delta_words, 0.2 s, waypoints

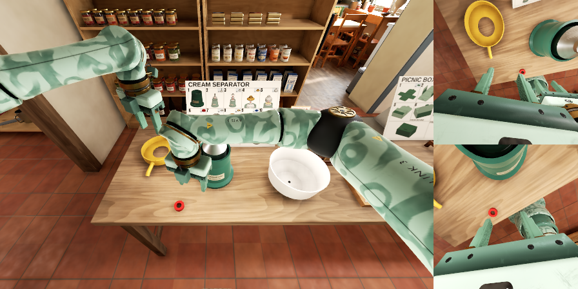R -72 432 255, 1 100 0, 94 -1 -33, 61. L -201 319 384, -1 100 0, 90 0 -44, 50. Base. Head 0 46. Camera 579, 0 72 70, 100 0 0

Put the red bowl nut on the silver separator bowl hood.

R left 43 down 47 near 8 ccw 3 L right 0 B500500500
